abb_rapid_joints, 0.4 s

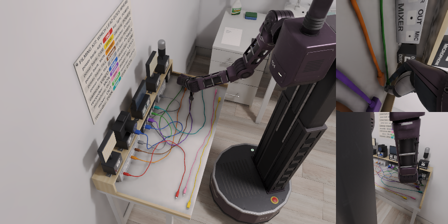R joints 7 11 3 62 -50 -64 36, 379 -418 791, -43 -60 -68, 82 -57 -1, 2, tips 13 28 105, 13 49 106, 6 37 62, -8 34 55, -18 33 50. Torso joints 824. Base. Camera 717 762 2048, -12 -61 -78, -98 20 0
MoveAbsJ [7.4,11.3,2.9,61.6,-50.3,-63.8,35.9], vmax, fine, tool0;
g_MoveTo 2.4;
Set_thumb [12.5,27.9,104.7];
Set_index [13.2,48.9,106.1];
Set_middle [5.7,36.9,62.3];
Set_ring [-7.8,33.5,55.0];
Set_little [-18.1,32.5,50.4];
Set_torso [824.2];
Set_base [0.0,0.0,0.0];

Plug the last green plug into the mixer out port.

MoveAbsJ [7.5,11.3,2.9,61.4,-50.2,-63.7,36.0], vmax, fine, tool0;
g_MoveTo 0.2;
Set_thumb [13.9,42.4,99.3];
Set_index [15.7,32.5,99.7];
Set_middle [5.7,36.9,59.8];
Set_ring [-7.8,33.5,52.0];
Set_little [-17.6,32.5,48.4];
Set_base [0.1,0.0,0.0];
